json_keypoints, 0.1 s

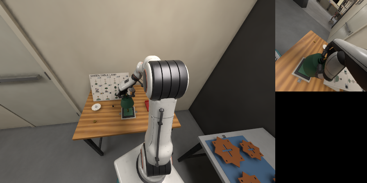R 529 -65 223, 1 0 -100, 37 93 1, 23, tips 24 36 154, 24 98 156, 9 62 105, -14 57 94, -30 55 85. Camera 13 115 797, 64 -36 -68, -49 -87 0
{"arm": {"points": [527.6, -65.0, 342.5, 520.8, -84.6, 222.4, 536.8, -44.8, 222.6], "thumb": [23.8, 35.8, 154.3], "index": [23.8, 97.8, 155.8], "middle": [9.1, 62.1, 105.2], "ring": [-13.9, 57.1, 93.9], "little": [-30.1, 55.4, 84.8]}}

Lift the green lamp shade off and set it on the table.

{"arm": {"points": [527.5, -65.1, 342.0, 522.0, -81.9, 221.9, 535.6, -48.1, 222.1], "thumb": [23.8, 41.8, 154.3], "index": [23.8, 93.8, 155.8], "middle": [8.7, 62.2, 104.8], "little": [-29.7, 55.6, 84.9]}}
